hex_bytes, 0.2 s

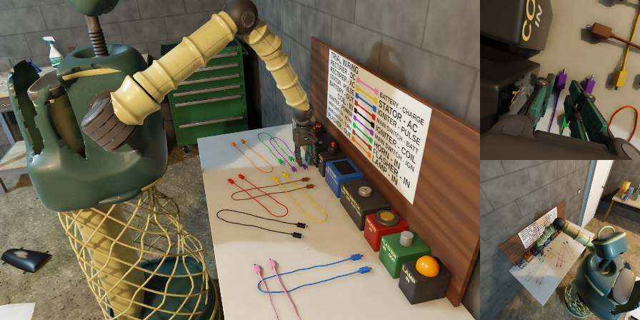R 208 817 1333, 1 100 0, -98 1 -20, 28. Base. Camera 850, -4 51 86, 100 9 0

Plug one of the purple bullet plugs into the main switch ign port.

8047FD83B800800800BFD800800800
